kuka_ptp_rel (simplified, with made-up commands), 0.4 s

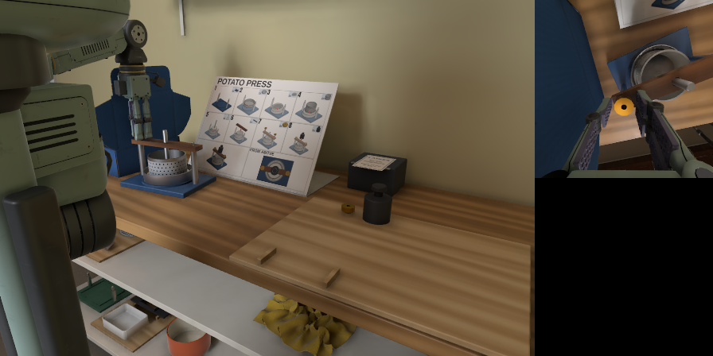R joints -72 114 84 71 69 103 21, 708 318 138, 0 0 -100, -40 -92 0, 38. Torso joints 576. Base. Camera -60 -438 356, 85 41 -33, 43 -90 0

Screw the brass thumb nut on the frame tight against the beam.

PTP_REL {A1 -0.07, A2 1.64, A3 2.33, A4 -0.11, A5 -2.24, A6 -1.43, A7 -25.25}
GRIP(17.2)
